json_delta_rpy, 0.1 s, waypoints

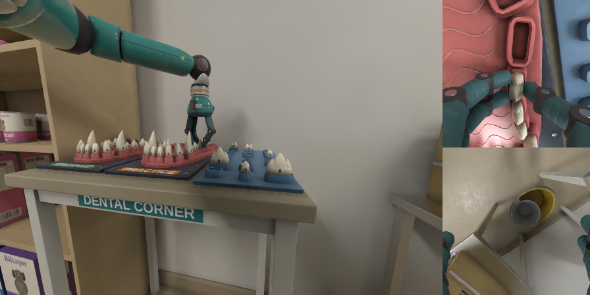R 433 -72 196, 0 0 -100, 0 100 0, 126, tips 0 -75 146, 12 74 147, -12 74 147. L 453 469 34, 0 1 -100, 28 -96 -1, 11, tips 0 14 145, 12 -13 147, -12 -14 147. Base. Head 46 8. Camera 159 66 89, 69 71 -14, 72 -70 0

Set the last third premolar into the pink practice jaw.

{"left": {"position": {"x": -0.6, "y": -0.4, "z": 0.0}, "rotation": {"roll": -0.4, "pitch": 0.0, "yaw": -0.9}, "grip": 0.14, "thumb": {"thumb_x": 0.0, "thumb_y": 4.4, "thumb_z": 0.2}, "index": {"index_x": 0.0, "index_y": -4.4, "index_z": 0.1}, "middle": {"middle_x": 0.0, "middle_y": -4.1, "middle_z": 0.0}}, "base": {"forward": 0.0, "left": 0.1, "turn_left": 0.0}, "head": {"pan": -0.3, "tilt": 0.0}}
